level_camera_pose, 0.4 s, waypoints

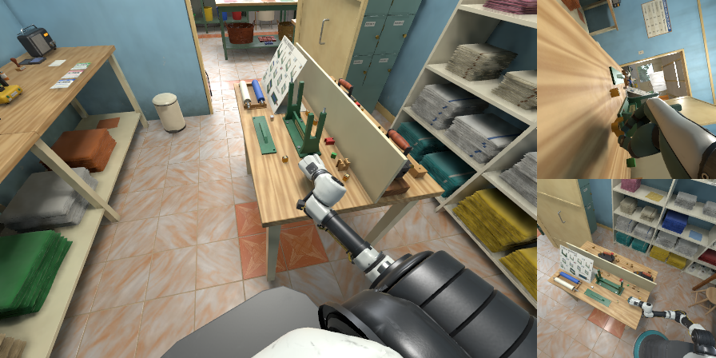R 172 576 554, 32 72 61, -61 -35 72, 0, tips 15 38 124, 16 56 125, 7 45 63, -10 43 55, -22 41 51. Base. Head -29 47. Camera 613, 1 75 66, 100 -1 0
R543644388532572561439465572000t500500500i500500500m500500500r500500500l500500500 B500500500 E500500

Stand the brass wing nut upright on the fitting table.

R543645388532571562439465571000t501509497i501490496l501500501
